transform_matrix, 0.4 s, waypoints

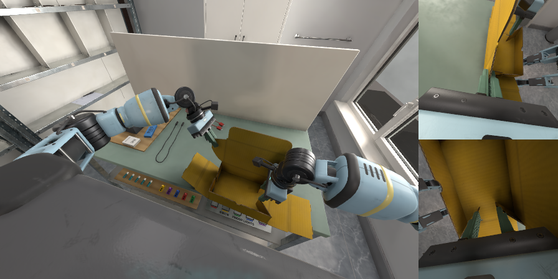R 390 -89 916, 3 16 -99, 100 -7 2, 37. L 481 127 1017, -12 -62 -77, -99 14 3, 2. Base. Camera 114 27 1425, 66 23 -71, 33 -94 0
right matrix: 0.069 0.997 0.033 0.390 0.984 -0.073 0.163 -0.089 0.165 0.022 -0.986 0.916; gripper: 0.037
left matrix: -0.092 -0.989 -0.117 0.481 -0.769 0.145 -0.623 0.127 0.633 0.032 -0.773 1.017; gripper: 0.002
base: 0.000 0.000 0.000

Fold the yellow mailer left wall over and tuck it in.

right matrix: 0.071 0.997 0.018 0.389 0.985 -0.073 0.154 -0.091 0.155 0.007 -0.988 0.909
left matrix: -0.315 -0.900 -0.301 0.495 -0.701 0.434 -0.566 0.124 0.640 0.032 -0.768 1.016; gripper: 0.004
